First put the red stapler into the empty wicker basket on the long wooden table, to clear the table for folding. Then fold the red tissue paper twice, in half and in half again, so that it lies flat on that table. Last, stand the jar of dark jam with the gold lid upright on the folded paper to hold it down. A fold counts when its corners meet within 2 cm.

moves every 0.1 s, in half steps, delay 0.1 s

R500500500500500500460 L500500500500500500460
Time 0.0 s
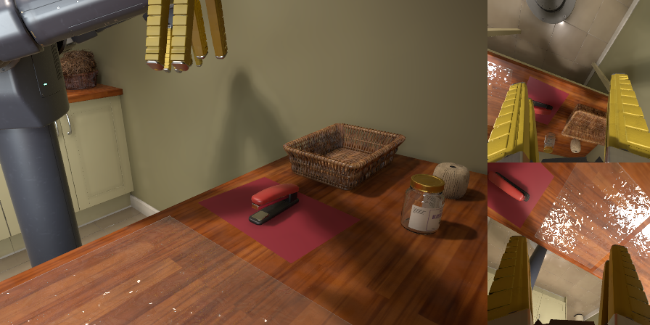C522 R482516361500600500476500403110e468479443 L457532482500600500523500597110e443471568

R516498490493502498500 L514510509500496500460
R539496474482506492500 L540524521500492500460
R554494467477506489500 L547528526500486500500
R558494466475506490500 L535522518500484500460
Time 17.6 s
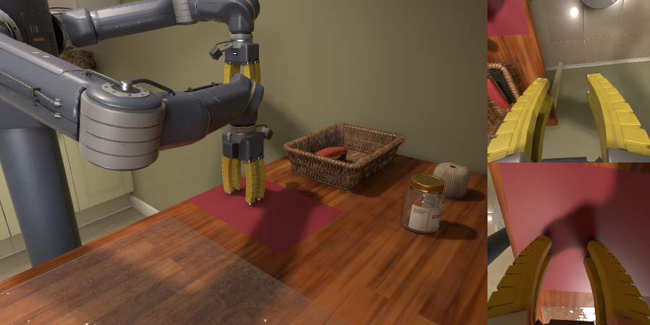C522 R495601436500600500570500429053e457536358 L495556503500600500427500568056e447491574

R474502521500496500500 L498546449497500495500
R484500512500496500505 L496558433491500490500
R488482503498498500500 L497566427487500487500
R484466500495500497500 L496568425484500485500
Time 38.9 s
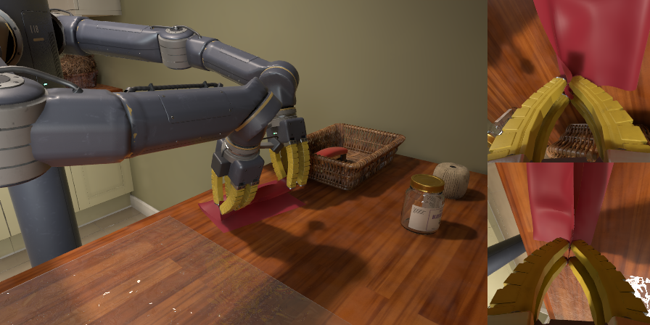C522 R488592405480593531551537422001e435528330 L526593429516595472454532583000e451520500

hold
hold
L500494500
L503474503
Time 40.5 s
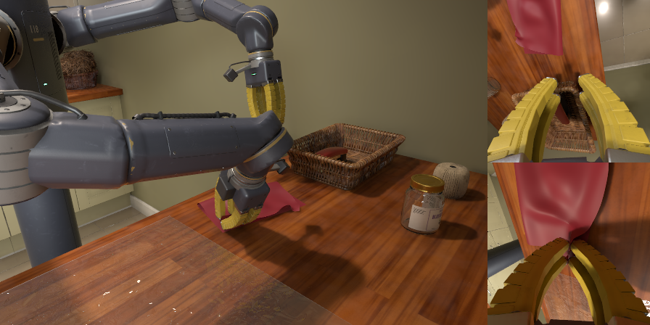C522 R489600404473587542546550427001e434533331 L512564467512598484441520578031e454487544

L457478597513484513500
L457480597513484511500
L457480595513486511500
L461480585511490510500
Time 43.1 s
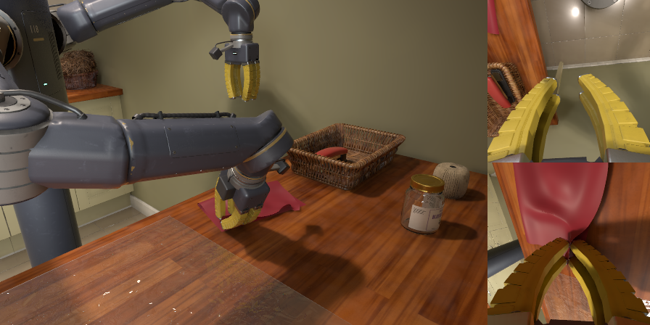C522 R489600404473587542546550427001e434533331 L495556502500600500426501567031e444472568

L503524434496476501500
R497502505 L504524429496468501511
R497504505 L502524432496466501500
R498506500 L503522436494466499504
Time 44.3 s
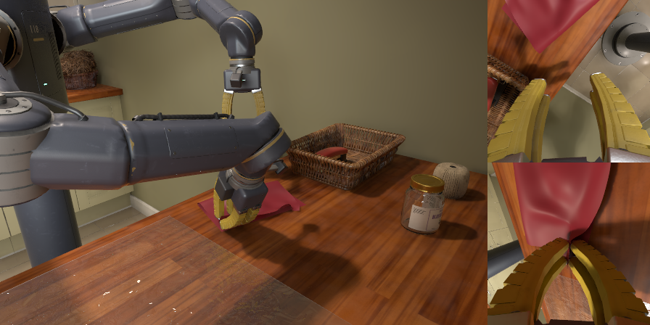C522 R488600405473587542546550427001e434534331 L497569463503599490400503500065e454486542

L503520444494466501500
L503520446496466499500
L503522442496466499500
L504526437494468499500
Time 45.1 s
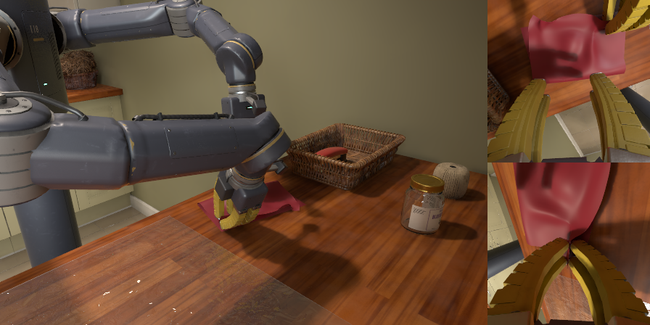C522 R488600405473587542546550427001e434534331 L500582436508599486413500451065e455499519

L518560448
L516550465
L510528483
hold
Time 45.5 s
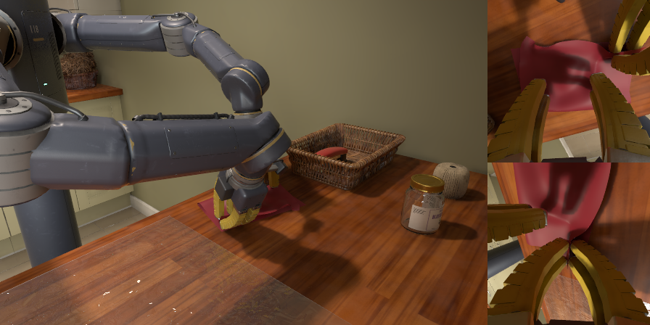C522 R488600405473587542546550427001e434534331 L503594426509599486415500447065e453511505

L502500501
hold
hold
L500500500
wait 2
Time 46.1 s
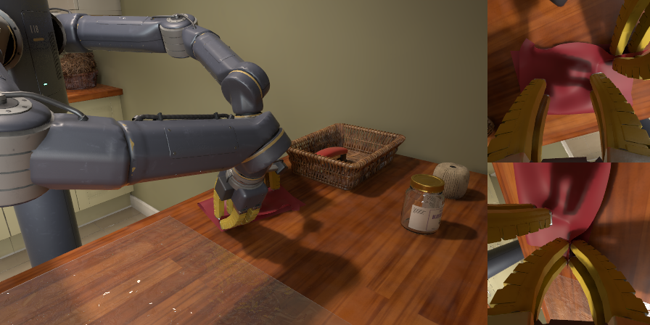C522 R488600405473587542546550427001e434534331 L504594426509599486415500447065e453512504

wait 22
L500502500
L500508500
L500516500
L500520500
L499520502
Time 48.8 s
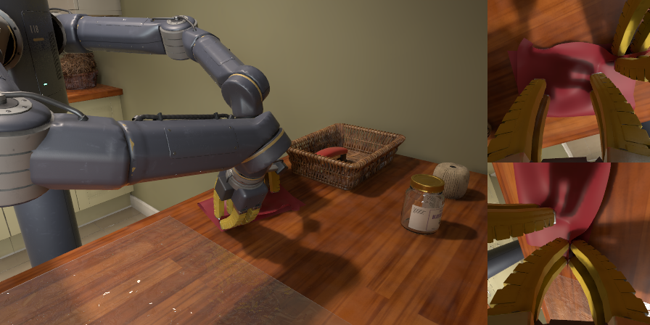C522 R488600405473587542546550427001e434534331 L504597426509599486415500447065e453513503

L496514509
L495508515
L494502520
L493500520
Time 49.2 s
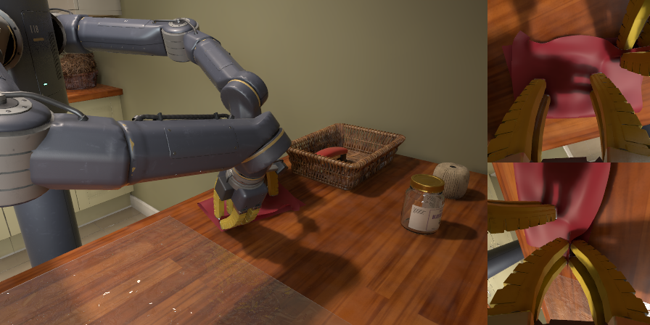C522 R488600405473587542546550427001e434534331 L503599428509599486415500447065e453515505

L494500520
L494500518
L492500518
L493500520
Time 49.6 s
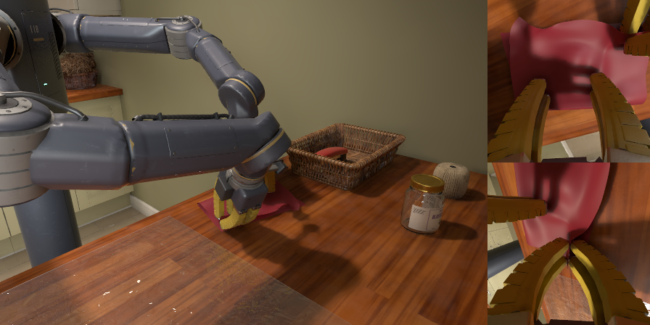C522 R488600405473587542546550427001e434534331 L501599432509598485415500447065e455513511

L494500520
L494500518
L494502520
L493502520
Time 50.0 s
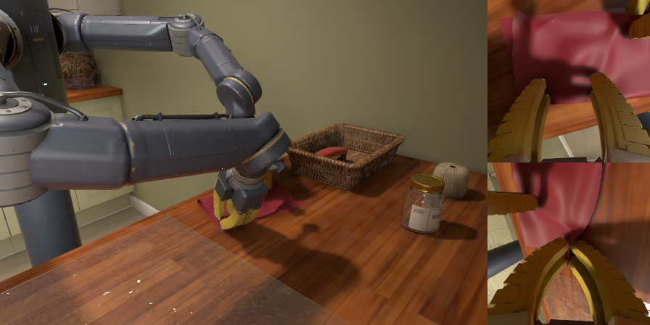C522 R488600405473587542546550427001e434534331 L500599437509598486415500447065e456512516

L492500518
L494498518
L494500518
L494500518
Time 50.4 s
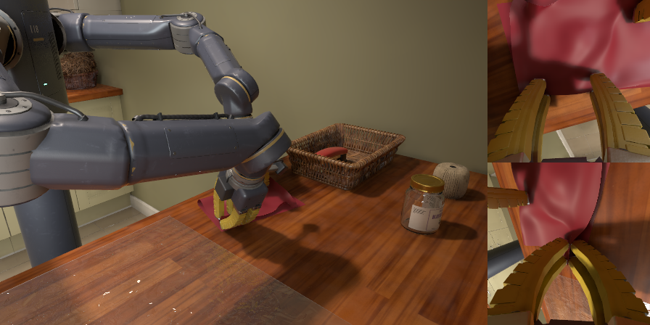C522 R488600405473587542546550427001e434534331 L498599441509598485415500447065e456511521

L496500511
hold
hold
hold
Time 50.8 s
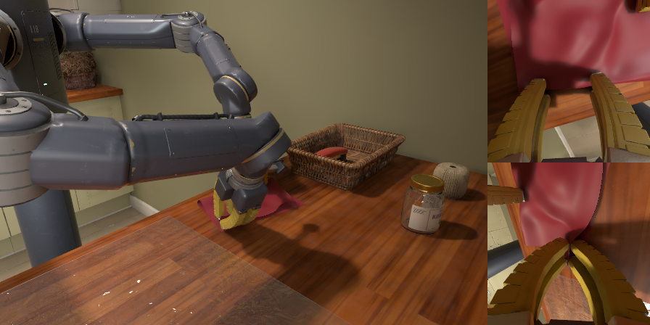C522 R488600405473587542546550427001e434534331 L497599443509599486415500447065e456510524

hold
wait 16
L501482498500500500512
L502466493498500499535
L501464479495500495500
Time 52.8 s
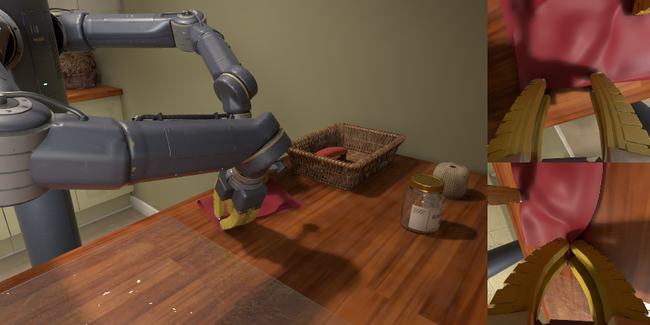C522 R488600405473587542546550427001e434534331 L498597442510598485415500447065e456509523

L500474465492500492500
L497484453487500489500
L494494450485500487500
L495502452489500488500
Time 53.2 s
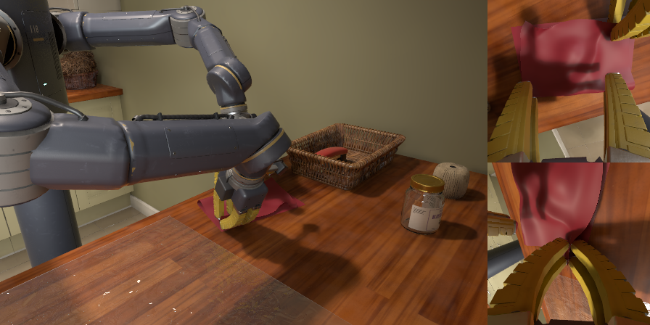C522 R488600405473587542546550427001e434534331 L497592434516596478416502447100e456506523

L495506452492500492500
L496518464
L497532478
L497532488
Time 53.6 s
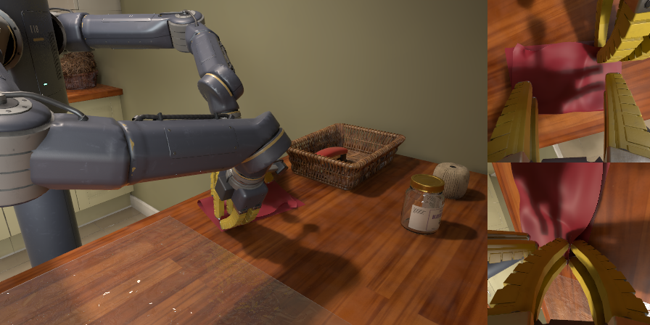C522 R488600405473587542546550427001e434534331 L496595425521594473416503446100e456509518

L498522499
L494512510
L492506516
L488500519
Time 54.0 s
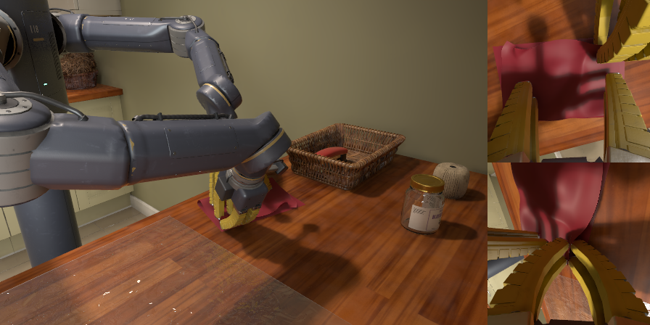C522 R488600405473587542546550427001e434534331 L495599426521594473416504446100e456513517

L487500522
L489500521
L489500521
L486500520
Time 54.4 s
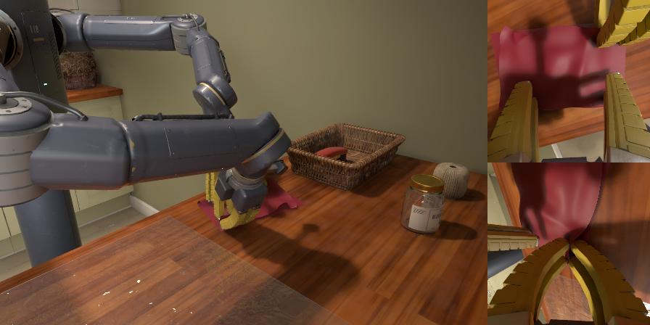C522 R488600405473587542546550427001e434534331 L493599430521594473416504446100e456512522

L486500520
L489500521
L488500519
L488500519
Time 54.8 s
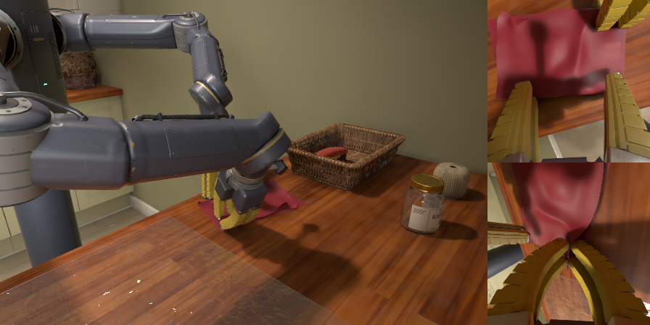C522 R488600405473587542546550427001e434534331 L490599435521594473416504446100e457510527

L490496519
L493480512
L500462502500500500460
L521452493499498494460
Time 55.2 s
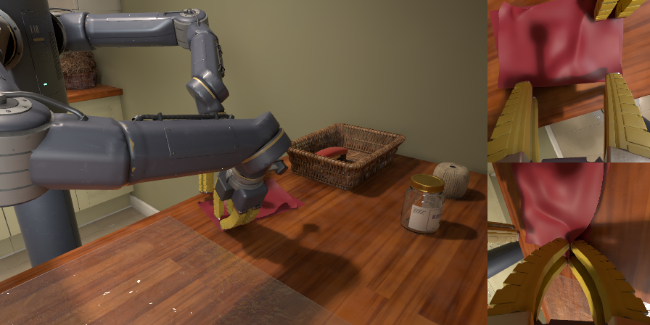C522 R488600405473587542546550427001e434534331 L488596438521594473416504446100e457508531

L544452487497498488460
L561472481496498484500
L573492478495498479460
L576500476497498478460
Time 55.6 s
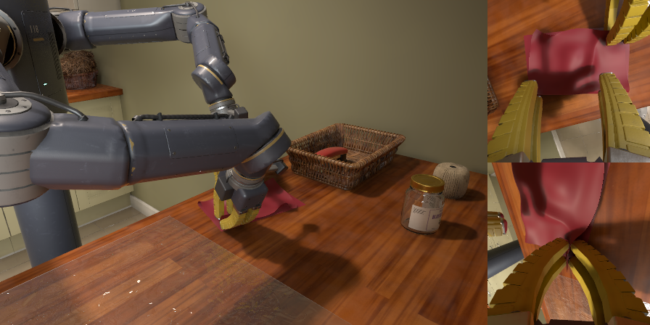C522 R488600405473587542546550427001e434534331 L498588435530591471417510445081e457503530

L579502477497498478460
L578502475496498482460
L576504476497498486460
L573506468498498492460
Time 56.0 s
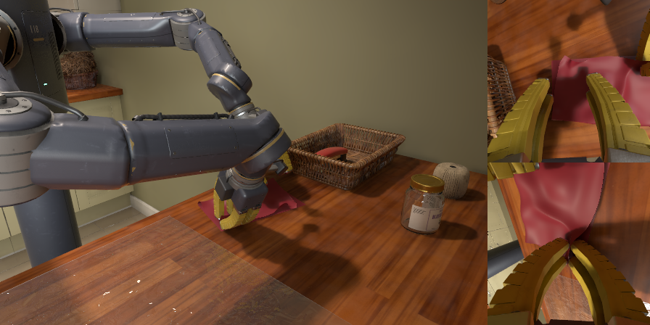C522 R488600405473587542546550427001e434534331 L516588430542585470420520443048e456508522

L565512464499500496465
L550516461500500498500
L535516465
L517510477
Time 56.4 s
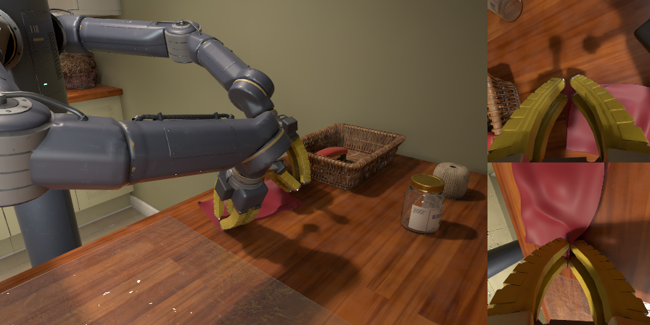C522 R488600405473587542546550427001e434534331 L528591422544585470420521443007e454516509

hold
hold
hold
hold
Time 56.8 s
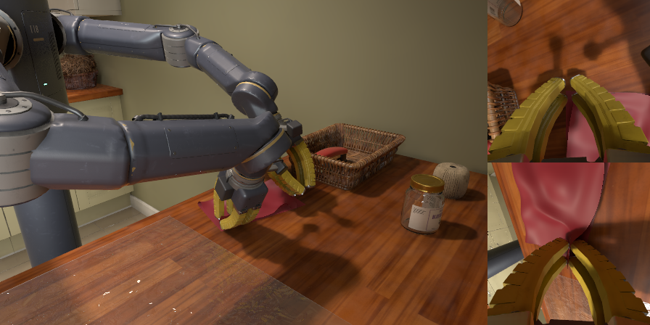C522 R488600405473587542546550427001e434534331 L530591420545584470421522443007e453519504

hold
hold
hold
hold
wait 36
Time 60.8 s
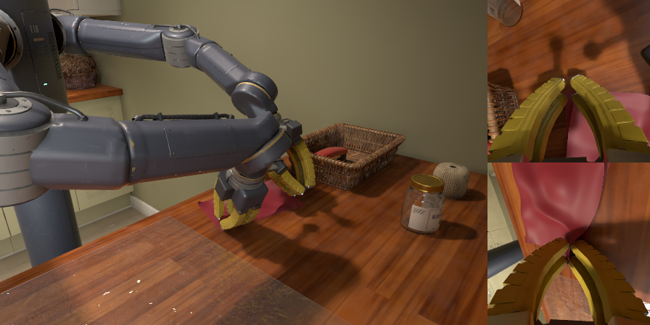C522 R488600405473587542546550427001e434534331 L530592420545584470421522443007e453519505

hold
hold
hold
hold
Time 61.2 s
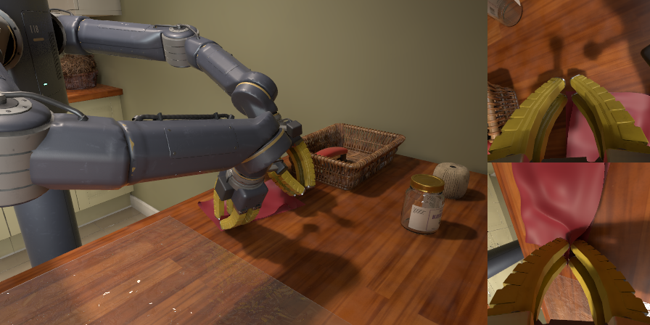C522 R488600405473587542546550427001e434534331 L530592420545584470421522443007e453519505

hold
hold
hold
hold
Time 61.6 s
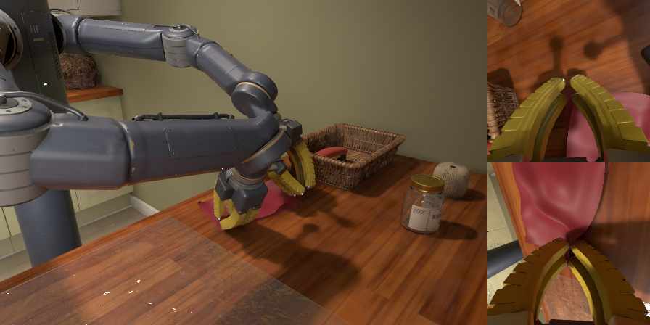C522 R488600405473587542546550427001e434534331 L530592420545584470421522443007e453519505

hold
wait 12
L500502500
L502506500
L502508500
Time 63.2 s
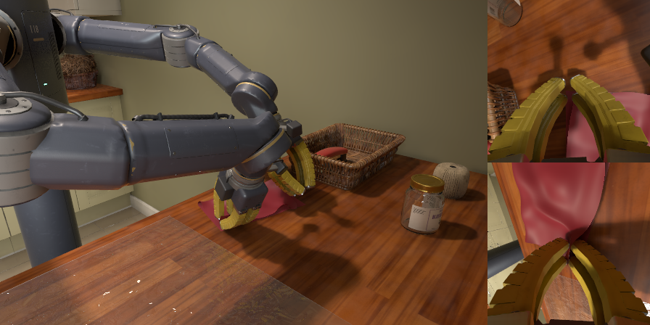C522 R488600405473587542546550427001e434534331 L530592420545584470421522443007e453519504

L502510500
L502510501
L502510501
L502510501
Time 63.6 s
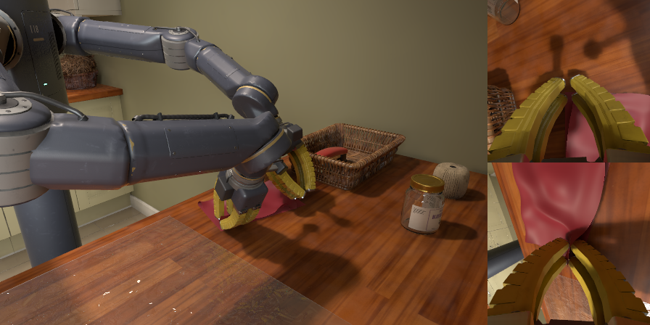C522 R488600405473587542546550427001e434534331 L530594420545584470421522443007e452521504

L502510500
L502510500
L502508500
L500508500
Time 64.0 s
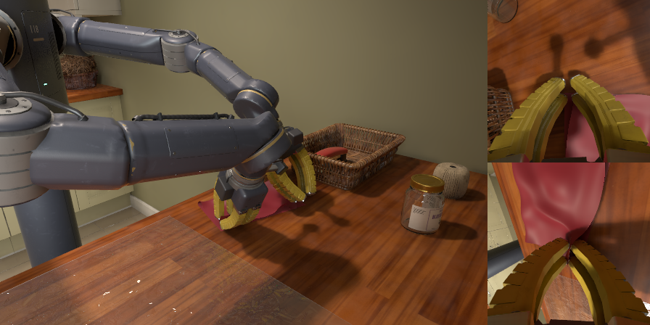C522 R488600405473587542546550427001e434534331 L530596420545584470421522443007e452522503

L500508500
L500508500
L500506500
L500506500
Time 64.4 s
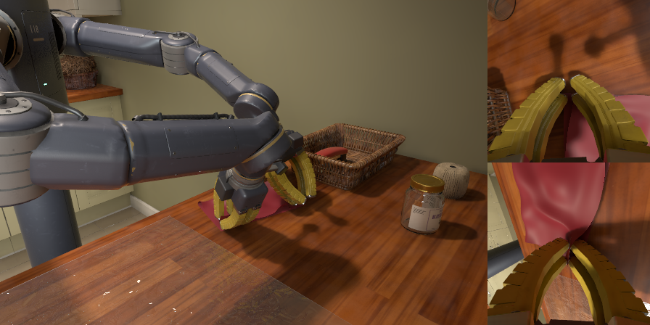C522 R488600405473587542546550427001e434534331 L530598421545584470421522443007e452524503

L500508500
L500508500
R500500500 L500500500
hold
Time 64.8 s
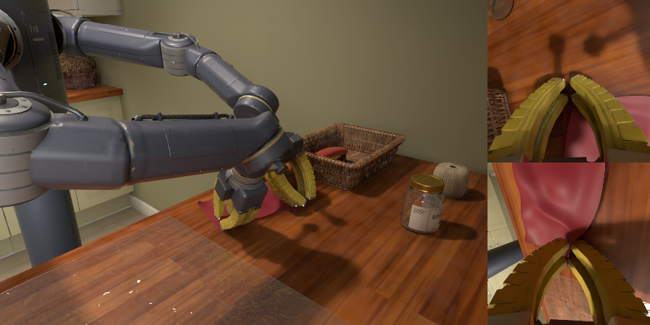C522 R488600405473587542546550427001e434534331 L531599420545584470421522443006e452524502

hold
hold
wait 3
L500502500
L505502503
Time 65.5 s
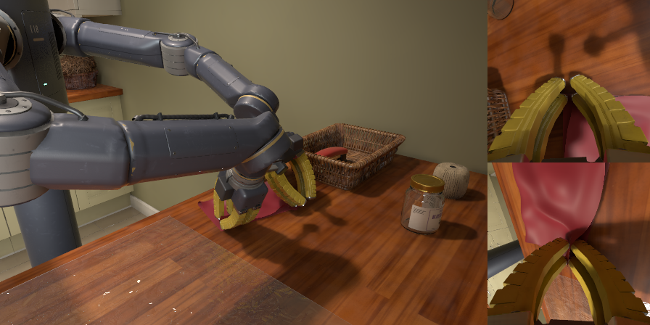C522 R488600405473587542546550427001e434534331 L531599421545584470421522443007e452524502

L510502508
L511502510
L511502512
L513502511
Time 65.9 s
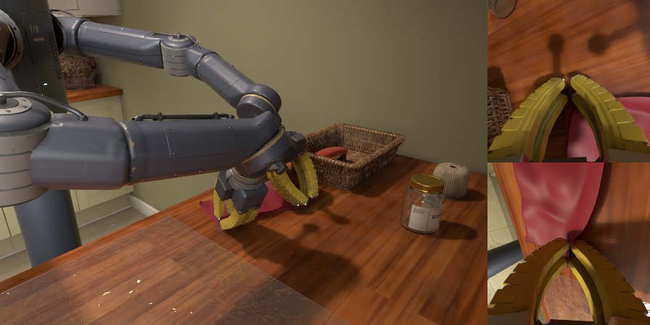C522 R488600405473587542546550427001e434534331 L532599422544584470421521443007e452525503

L513502511
L511502512
L511502512
L508502508
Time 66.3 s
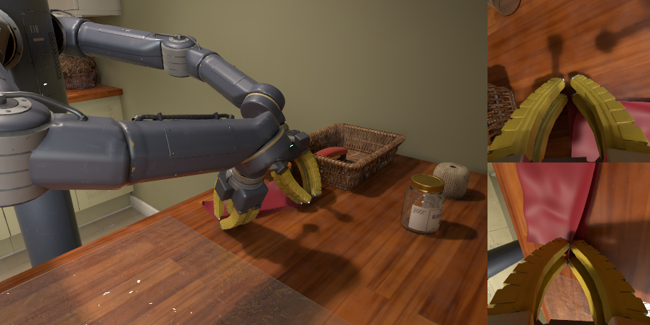C522 R488600405473587542546550427001e434534331 L534599424544584470421521443007e452525503

hold
hold
hold
hold
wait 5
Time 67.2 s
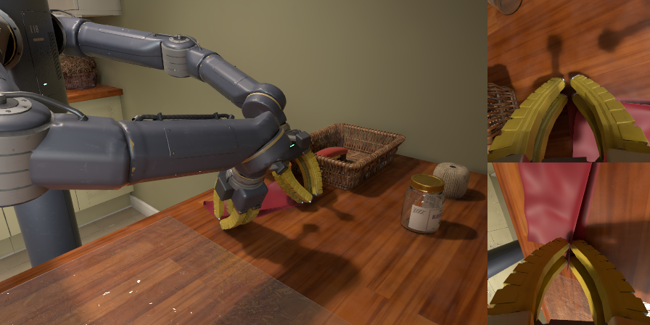C522 R488600405473587542546550427001e434534331 L535599425544584470421521443007e452526503

hold
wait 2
L501484504
L499466506500500500526
R500492500 L490456511501500504500
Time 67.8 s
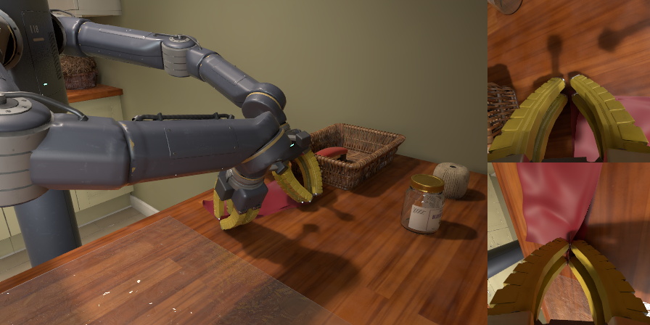C522 R488600405473587542546550427001e434534331 L535597425545584470421521443007e452525504

R501484498 L479458513504502509540
R507482494 L468466520508502517540
R510488491 L460474522509502522540
R514496488 L458478522509502522530
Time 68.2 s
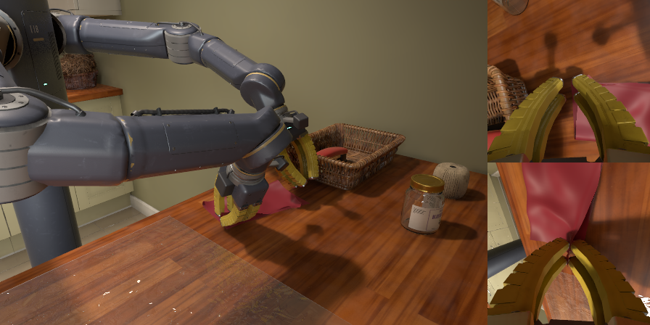C522 R489598404474587542546550427001e434532331 L531589428539588472419518444019e454516509

R513502487 L461482520509500519500
R513506487 L479488513
R511508487 L491496504501500504500
R506506492 L498500500
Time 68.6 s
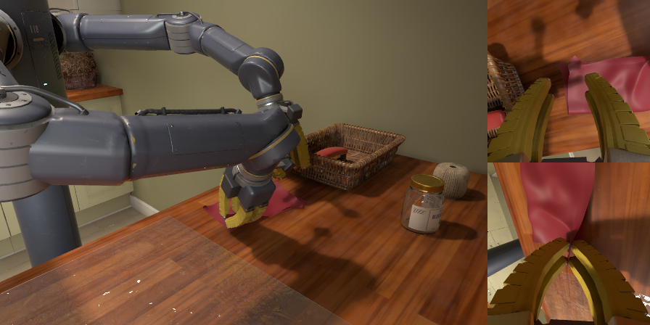C522 R492598401473587542546550427001e435532331 L523585432528593477417511445051e455510512

hold
hold
hold
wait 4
R501496498498500499529
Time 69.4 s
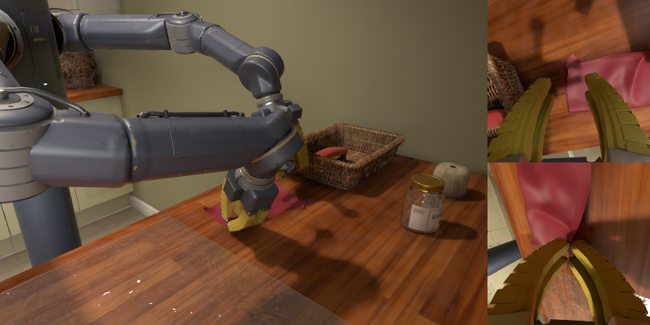C522 R492599400473587542546550427001e435533332 L523585432527593477417510445051e455510512

R501492498
R501492498495500497500
R501496498490500494500
R501500498486500491500
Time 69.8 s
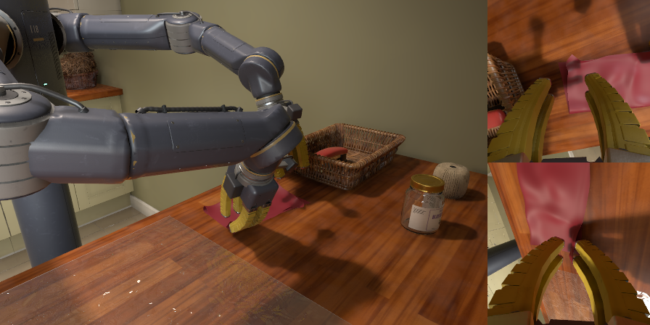C522 R493597400475589539547547425022e435532331 L523585432527593477417510445051e455510512

R501502498480500486500
R501506496473500484500
R503508495469500483500
R505508497469500481500
